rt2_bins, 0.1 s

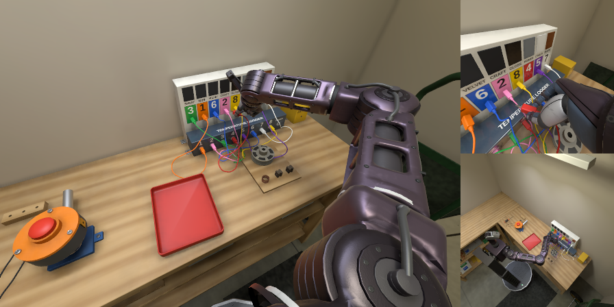R 548 -398 173, 48 24 -85, 20 -97 -16, 2, tips 15 28 104, 15 48 106, 6 38 53, -9 36 47, -18 35 43. Base. Head -37 46. Camera 115 -26 551, 56 -43 -71, -60 -80 1

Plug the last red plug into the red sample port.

0 131 112 126 130 125 110 255 128 128 128 128 128 128 128 128 128 128 128 128 128 128 128 128 128 128 128 128
